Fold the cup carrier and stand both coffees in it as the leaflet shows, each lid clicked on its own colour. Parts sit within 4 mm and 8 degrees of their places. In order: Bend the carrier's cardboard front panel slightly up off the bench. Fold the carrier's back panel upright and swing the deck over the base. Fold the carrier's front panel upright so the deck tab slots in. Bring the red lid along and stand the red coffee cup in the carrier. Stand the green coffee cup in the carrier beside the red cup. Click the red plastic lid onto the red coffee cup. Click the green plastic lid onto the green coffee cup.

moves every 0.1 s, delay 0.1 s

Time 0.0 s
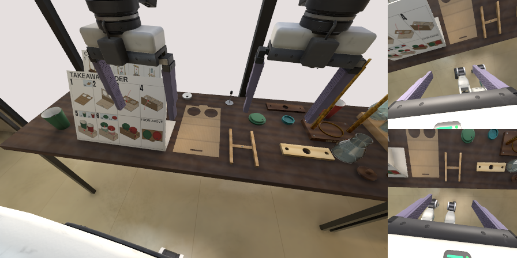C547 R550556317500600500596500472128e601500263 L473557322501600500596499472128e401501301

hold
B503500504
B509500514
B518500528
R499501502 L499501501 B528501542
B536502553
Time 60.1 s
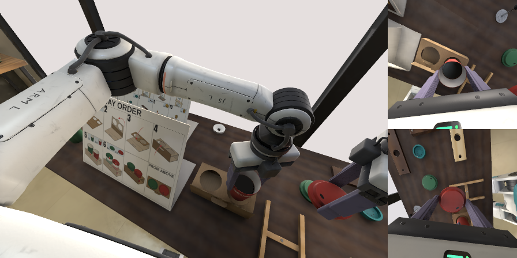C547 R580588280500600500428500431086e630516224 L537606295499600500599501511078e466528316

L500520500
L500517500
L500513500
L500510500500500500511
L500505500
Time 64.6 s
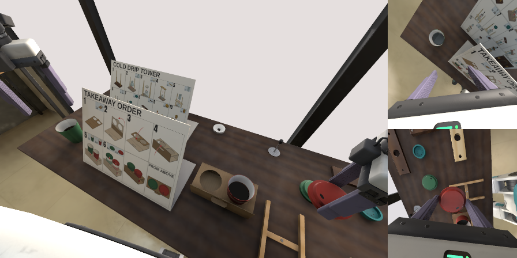C547 R580588280500600500428500431086e630516224 L389570346502600500591499541098e372529279

L460524534
L463531530501497501500
L469541525
L475547520501497502500
L483550514501497502500
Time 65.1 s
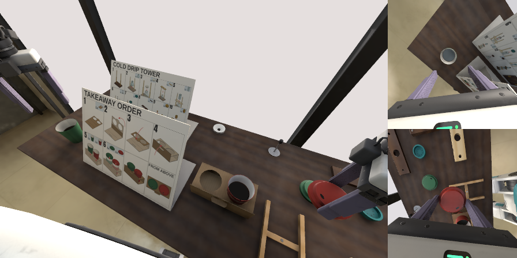C547 R580588280500600500428500430086e630516224 L371586362501600499589499545098e378530289

L489549509501497501500
L493539505501498501500
L497527502
L499513501500499501500
hold
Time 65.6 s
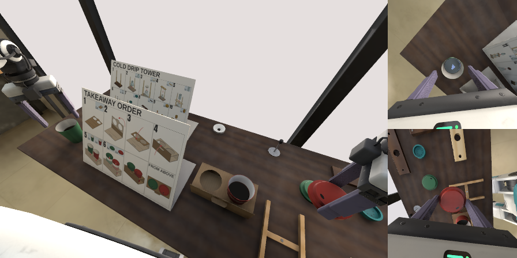C547 R580588280500600500428500431086e630516224 L367606365500600500587500549098e380534291

hold
hold
L500508500501500500496
L501515499
L500520499
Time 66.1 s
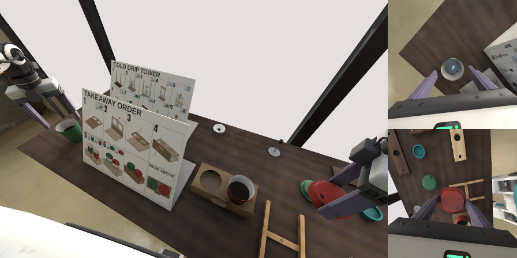C547 R580588280500600500428500431086e630516224 L367608365500600501587500549098e379535291

L500520500
L500517500
L500512500500500500496
L500506500
hold
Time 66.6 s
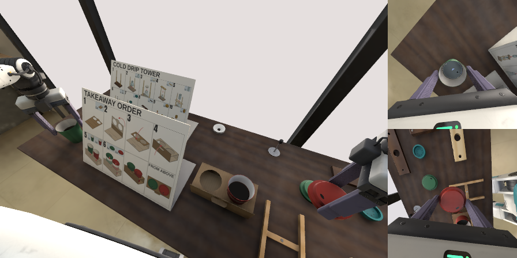C547 R580588280500600500428500431086e630516224 L367617365500600500587500549090e380538292

hold
L500500500500500500496
hold
L500500500500500500496
hold
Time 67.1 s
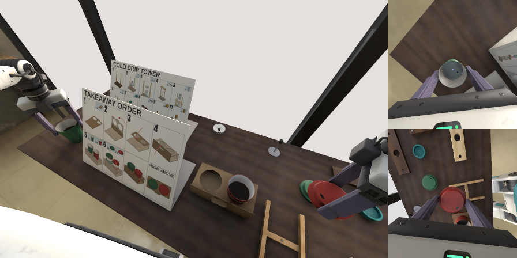C547 R580588280500600500428500431086e630516224 L367617365500600500587500549082e380538291

L500500500500500500496
hold
L500500500500500500496
hold
hold
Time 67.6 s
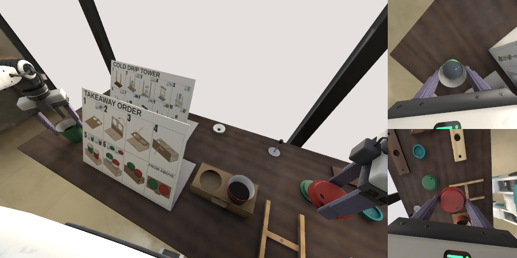C547 R580588280500600500428500431086e630516224 L367617365500600500587500549079e380538292

hold
L500491500500501500500
L500481500
L502469499500502500500
L505461496500502500500
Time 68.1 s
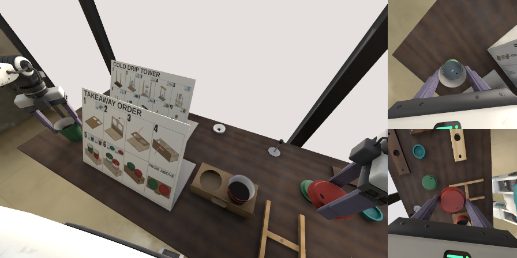C547 R580588280500600500428500431086e630516224 L367611365500600500588500548079e379535290

L510455491500503500506
L516452485500503500500
L523455480
L528460476499502499500
L532466472499503499500
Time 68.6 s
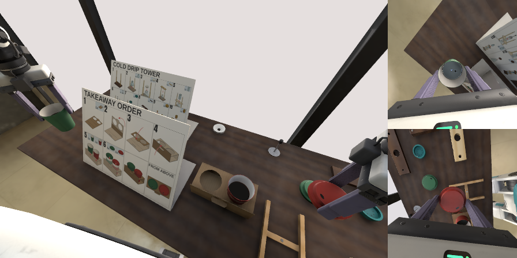C547 R580588280500600500428500431086e630516224 L375588357499600501590500544079e373531281

L535470469499503499500
L538475467499503499500
L540479466499503499500
L541483465499503500500
L541484465499503499500
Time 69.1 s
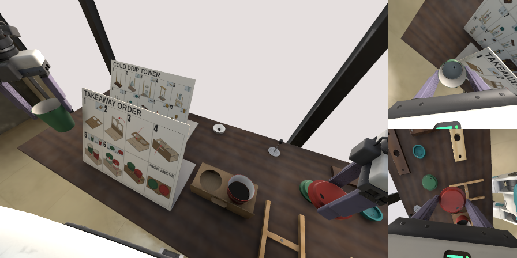C547 R580588280500600500428500431086e630516224 L394573340499600501592500539079e369531273

L543485466499503499500
L544486468499503499500
L546486470
L548486472499502499500e507492514
L549486475499503499500e509488518
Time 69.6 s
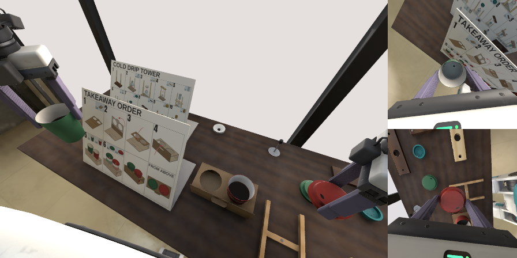C547 R580588280500600500428500431086e630516224 L417565322499600501594500535079e370529275

L550485478499503499500
L552485480499503499500
L553485483499503499500
L554485486499503499500
L554485488499503499500e533474534
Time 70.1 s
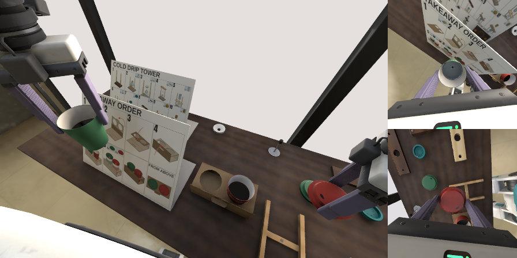C547 R580588280500600500428500431086e630516224 L444557311499600501595501530079e381520291

L555486490499503499500e538473532
L556486493499503499500e541470528
L556486496499503499500e543469523
L555487498499503499500e545472519
L556492499500503499500e548479518
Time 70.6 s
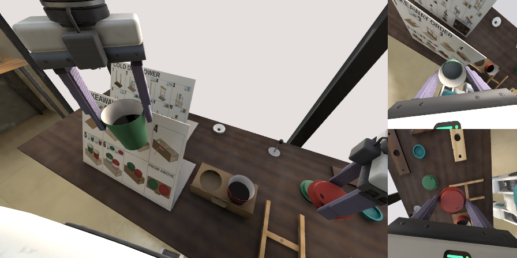C547 R580588280500600500428500431086e630516224 L473550307499600500597501525079e405504305

L556498500500502499500e549485517
L555507500500502499500e548492515
L552517500500503499500e545498513
L546528500500503499500
L539538500500503499500
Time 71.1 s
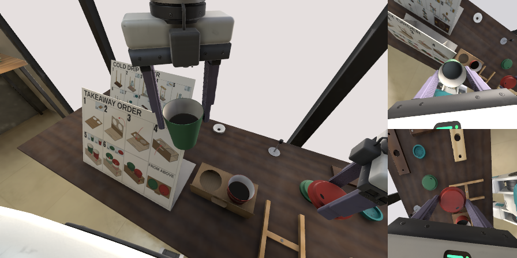C547 R580588280500600500428500431086e630516224 L501553306499600500598501520079e430500312

L530546500500503499500
L522550500500503499500
L515553500500503499500
L510553500
L506546500500502499500
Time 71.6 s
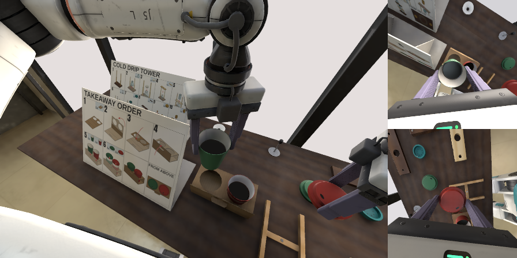C547 R580588280500600500428500430086e630516224 L514579306500600500599500515079e441512318

L503538500500503500500
L501528500500503500500
L501519500
L500509500
hold
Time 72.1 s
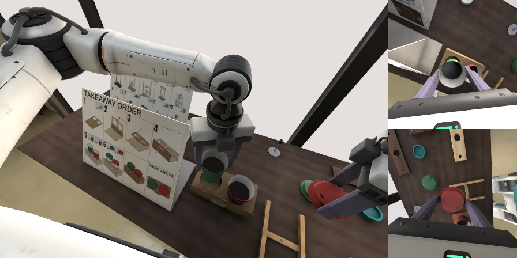C547 R580588280500600500428500431086e630516224 L516596306500600500599500511079e443520319

hold
hold
L500505500
L500513499499500500500
L499520499
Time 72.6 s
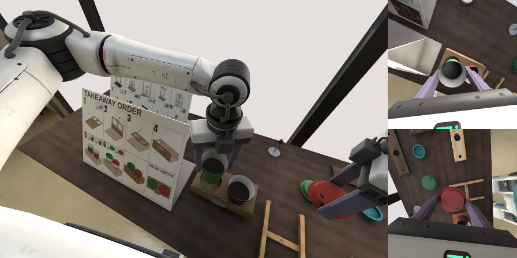C547 R580588280500600500428500431086e630516224 L516598306500600500599500511079e443522320

L500524499
L500526500
L500524500
L500520500
L500517500
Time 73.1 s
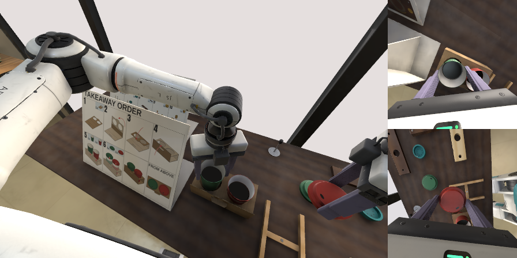C547 R580588280500600500428500431086e630516224 L516611305500600499599500511079e444529320

L500513500
L500510500500500500510
L500505500
hold
hold
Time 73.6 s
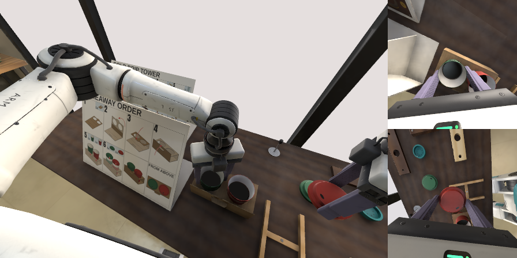C547 R580588280500600500428500431086e630516224 L516616305500600499599500511088e444531321

hold
hold
R493501503500494500500 L500490500
R485502507500487500500 L500479500
R476503512500479500500 L498467499
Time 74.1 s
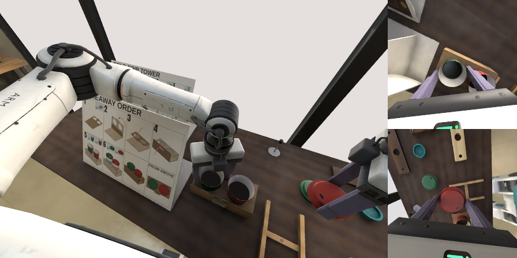C547 R578589281500600500433500426086e629516228 L516613305500600499599500511089e443529321

R469503515500473500500 L493460496
R464504518501471500500 L482459490
R462506519501471501500e478493539 L471465484500500500500
R461508519500471501500 L463475480
R462510519500471500500 L458483479e463486491
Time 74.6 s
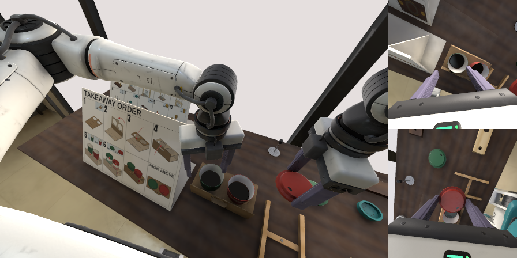C547 R560591290500600499477500403086e619512249 L506594300501600500599499511089e431519319

R466512517501471500500 L455487481e458490489
R472514514501472501500 L453488486
R481514509501477501500 L451489494
R490512505500484501500 L450489503500500501500
R496506502500491500500 L451489511
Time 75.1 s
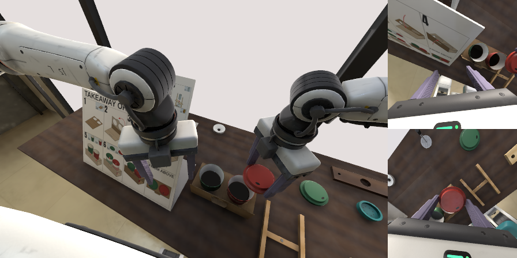C547 R545598297500600500526500403086e610516262 L481587294501600500599499511089e404517310

R500502500 L453491516
L456498518
L461504517
R500500500 L474510512
L487514506
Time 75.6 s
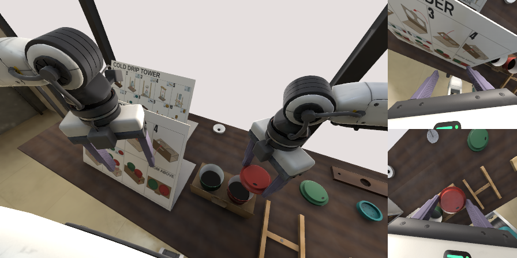C547 R545600298500600500531500405086e610516263 L458585303501600500599499511089e383525294

L496510503
L499503501
L500500500
hold
R499500500500500501500
R494503499499500504500
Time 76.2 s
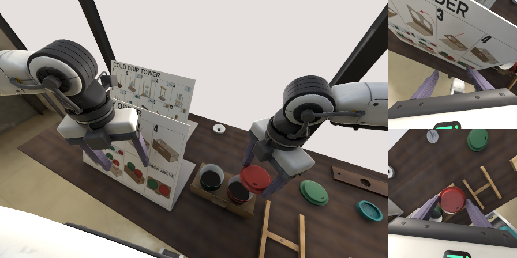C547 R545600298500600500531500405086e610517263 L456588304500600500599500511089e382526293

R488506498498500506500
R486511497497500508500
R487515496497500509500
R491516496498501508500
R494513498499500505500
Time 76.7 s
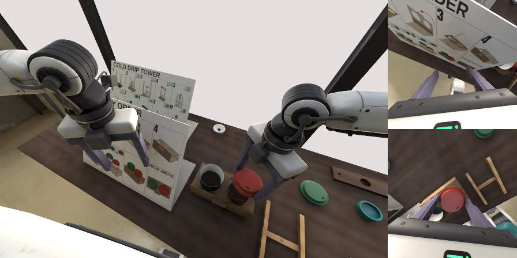C547 R539605296487599496531500405086e612523262 L456588304500600500599500511089e382526293

R495508498
R495503498500500501500
R495501498
R496500499500500499500
R497501499501500495500
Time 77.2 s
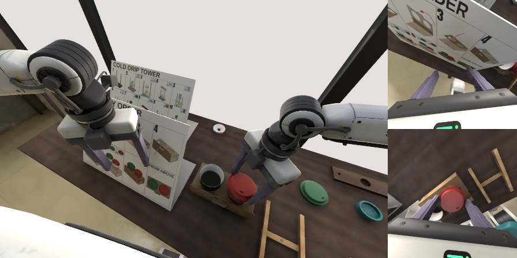C547 R536608295484599495531500405086e611525263 L456588304500600500599500511089e382526293

R498502500503500492500
R499503500504500490500
R500504500504500490500
R503503500502500494500
R505503500
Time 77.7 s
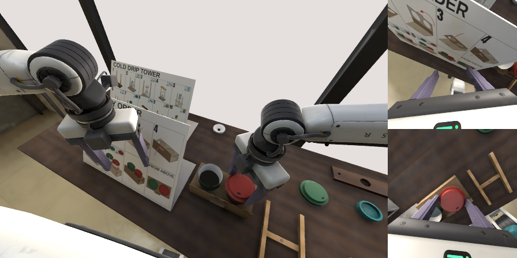C547 R536609295499600500531501405086e604521269 L456588304500600500599500511089e382526293

R505504501
R503505500
hold
hold
R503499500
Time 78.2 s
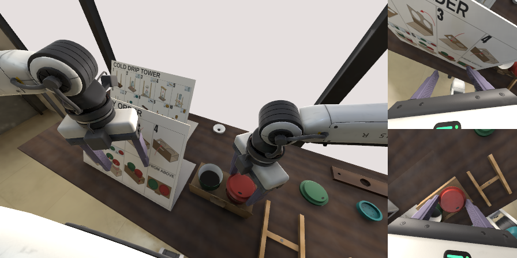C547 R536609296499600501531501405086e604521269 L456589304500600500599500511089e382526294

R503493500e500493498
R501487500 Le500496499
R502482501
R509482503500501500500
R516484505
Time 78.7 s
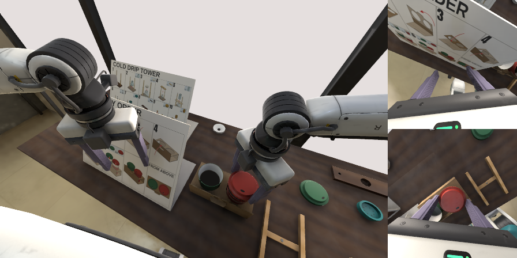C547 R538603296500600500531501405086e606517266 L456588304500600500599500511089e382524293

R517490505
R514496505
R508500504
hold
hold
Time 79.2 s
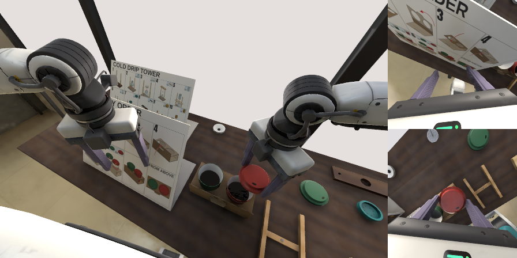C547 R544599298499600500530500405086e609516263 L456588304500600500599500511089e382524293

hold
R494503497499500503500
R488507495497500506500
R486512495497500508500
R487516496497501509500
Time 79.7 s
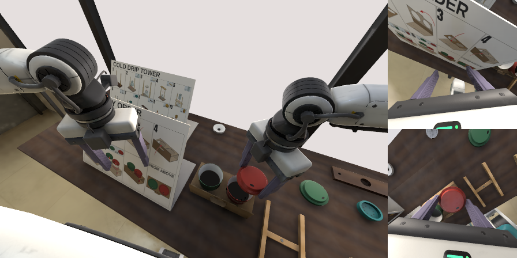C547 R541601297494600498530500405086e610520263 L456588304500600500599500511089e382524293

R490516497498500508500
R494513498498500505500
R495507498
R495503498
R495501499
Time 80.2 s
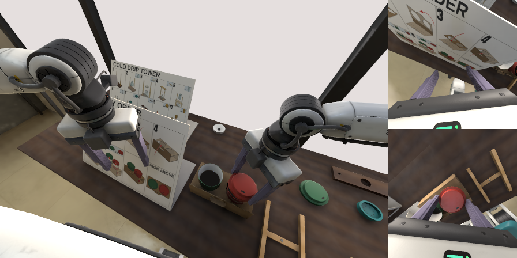C547 R537608295484599495529499404086e611525263 L456588304500600500599500511089e382524293

R496501499
R497502499501500496500
R498502499503500492500
R499503500504500490500
R500504500504500490500e481489513
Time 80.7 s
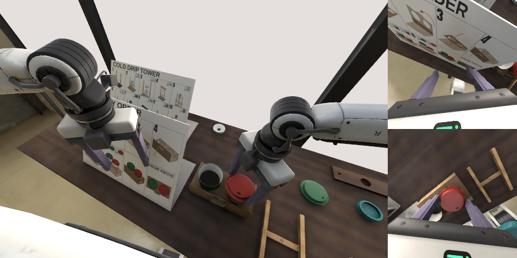C547 R535608295492600497530500404086e606522268 L456588304500600500599500511089e382524293

R502504500502500494500
R504504500
R504505500500500500500
hold
R502506500
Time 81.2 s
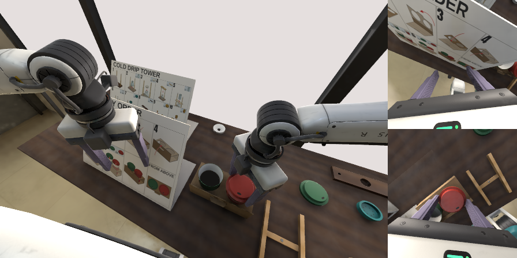C547 R536609295500600500530500404086e603520269 L456588304500600500599500511089e382525293

hold
hold
R502500500
R502494499
R502486500
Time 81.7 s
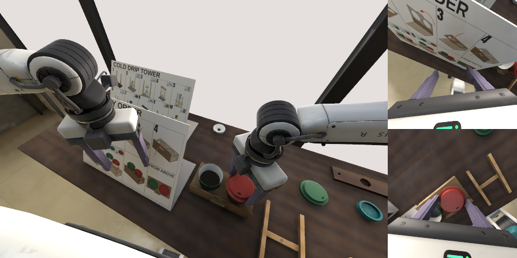C547 R536608295500600500530500404086e604520269 L456588304500600500599500511089e382525293

R503482501
R508482503500501500500
R515484505
R517489506
R515496505
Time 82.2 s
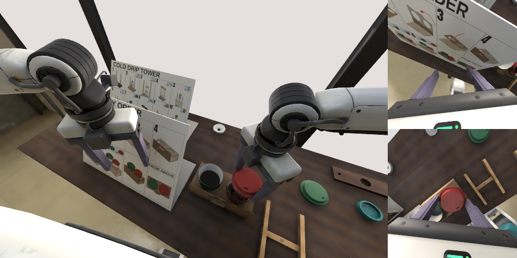C547 R541600296500600500529500404086e608516264 L456588304500600500599500511089e382524293

R508500503
R503500501
hold
hold
R494504500499501503500
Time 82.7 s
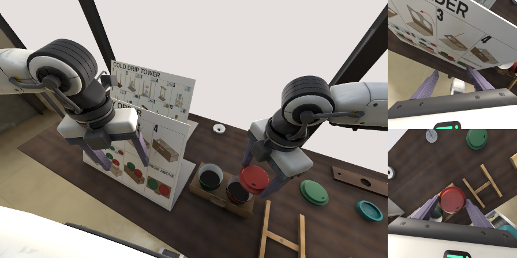C547 R544599297500600500529500404086e609516263 L456588304500600500599500511089e382524293

R489509499497501507500
R487513497497500509500
R487516497497500510500
R490515497498500508500
R494513498499500505500
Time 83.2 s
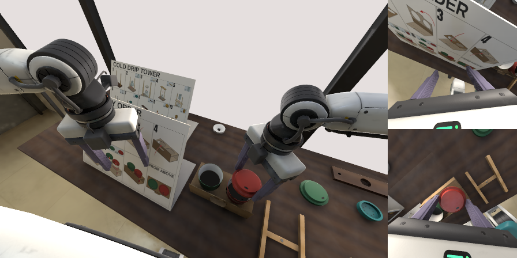C547 R538605296487599495528499404086e611524263 L456588304500600500599500511089e382525293

R495508498
R495503498
R494502499
R494502499500500500500
R496503500502500496500e491492507
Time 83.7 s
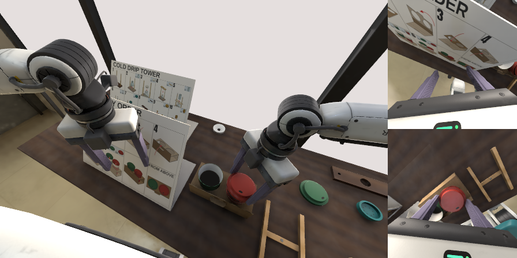C547 R535608296484599495528499404086e610525264 L456588304500600500599500511089e382525293

R499503499503500492500e485488511
R499503500503500490500
R500504500503500490500
R502504500502500494500
R503505500
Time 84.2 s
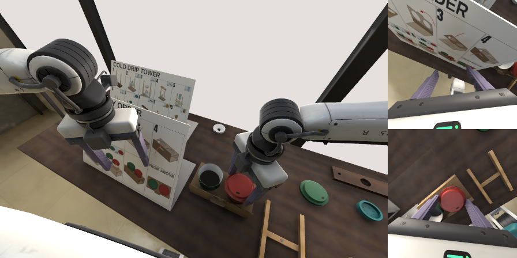C547 R535609296499600500528500404086e603520270 L456588304500600500599500511089e382525293

hold
R503506500
R503507500499500499500
hold
hold
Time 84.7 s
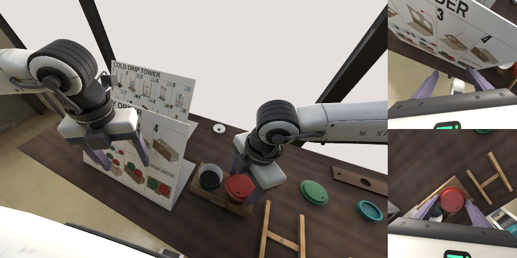C547 R535609296499600500528500404086e603520270 L456588304500600500599500511089e382525293

R502501500
R503494500
R502487500
R503482500
R509482502
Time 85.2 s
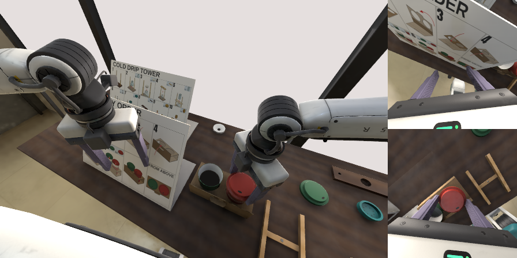C547 R536605295500600499528499404086e604518268 L456588304500600500599500511089e382524293

R516484505500501500500
R518490505
R515495504
R509499502
R503500501
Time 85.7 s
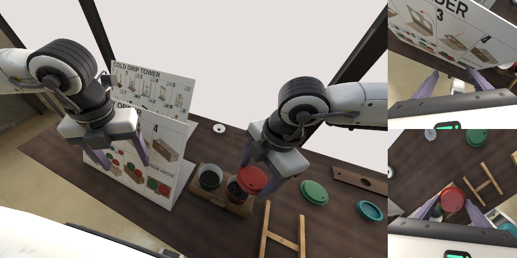C547 R544599297500600499527500404086e609516263 L456588304500600500599500511089e382524293

hold
hold
R494504498500500503500
R489508497499500506500
R487513496498500509500
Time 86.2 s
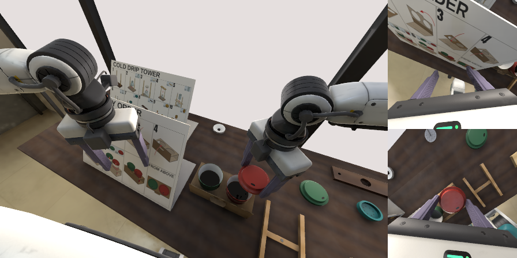C547 R542601297497600499527500404086e609518263 L456588304500600500599500511089e382524293

R487516496497500510500
R490515497498500508500
R493512498499500505500
R495508498499500502500
R495504499
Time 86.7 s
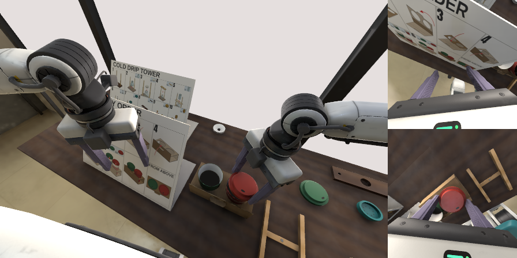C547 R537608295484599496527500404086e612525262 L456588304500600500599500511089e382524293

R495502498
R495502498
R497503498501500496500
R498504499502500491500
R499505499503500489500e480488515
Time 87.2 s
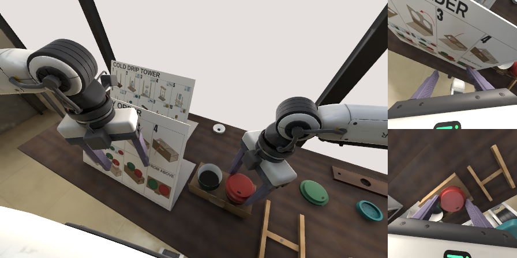C547 R535608295488599498527501404086e608523266 L456588304500600500599500511089e382524293

R500506499502499490500
R503504500501500494500
R504505499
R504506499500500499500
R504506499
